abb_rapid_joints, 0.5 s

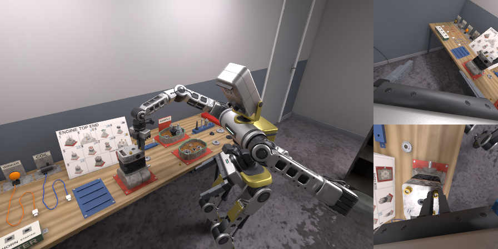R joints 116 18 -130 62 -53 77 166, 566 -169 236, 0 0 -100, -70 72 0, 13. L joints 67 101 -32 128 -84 63 24, 404 347 422, 80 -17 -58, -21 -98 0, 110. Torso joints 389. Base. Camera 612 797 893, -27 -84 -47, -96 29 4
T_ROB_R: MoveAbsJ [116.0,18.3,-129.9,62.2,-52.8,77.0,166.5], vmax, fine, tool0;
T_ROB_R: g_MoveTo 13.1;
T_ROB_L: MoveAbsJ [67.4,100.5,-32.4,127.7,-84.3,63.4,23.8], vmax, fine, tool0;
T_ROB_L: g_MoveTo 110.0;
Set_torso [388.6];
Set_base [0.0,0.0,0.0];

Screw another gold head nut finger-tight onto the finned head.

T_ROB_R: MoveAbsJ [115.9,18.2,-129.8,61.9,-52.9,77.2,165.9], vmax, fine, tool0;
T_ROB_R: g_MoveTo 28.1;
Set_base [0.1,0.0,0.0];
